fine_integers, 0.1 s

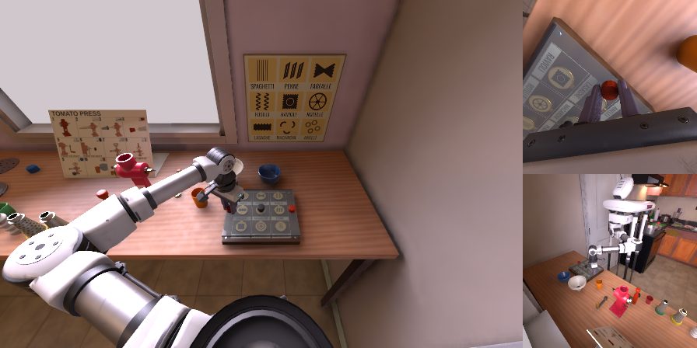R 668 116 51, -1 0 -100, 53 85 0, 25. Base. Head 0 43. Camera 253 0 611, 73 0 -68, 0 -100 0
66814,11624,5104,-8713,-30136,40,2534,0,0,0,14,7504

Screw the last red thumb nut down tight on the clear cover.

66914,11711,5106,-8612,-30146,-81,3534,4,2,1,-13,7486
